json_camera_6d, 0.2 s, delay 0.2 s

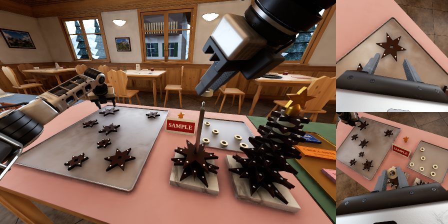R 87 -53 245, -29 43 86, 89 -21 40, 26. L -350 -37 645, -20 52 83, 93 -18 33, 65. Base. Camera 1131, 0 -89 -45
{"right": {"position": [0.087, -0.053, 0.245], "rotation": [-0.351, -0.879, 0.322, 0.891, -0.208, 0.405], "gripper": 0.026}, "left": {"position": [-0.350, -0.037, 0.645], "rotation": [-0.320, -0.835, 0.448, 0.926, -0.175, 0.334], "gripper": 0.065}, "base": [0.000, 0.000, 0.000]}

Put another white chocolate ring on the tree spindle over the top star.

{"right": {"position": [0.083, -0.050, 0.242], "rotation": [-0.353, -0.879, 0.322, 0.889, -0.208, 0.407], "gripper": 0.000}, "left": {"position": [-0.353, -0.034, 0.653], "rotation": [-0.328, -0.836, 0.441, 0.921, -0.178, 0.347], "gripper": 0.065}, "base": [0.000, 0.000, 0.000]}
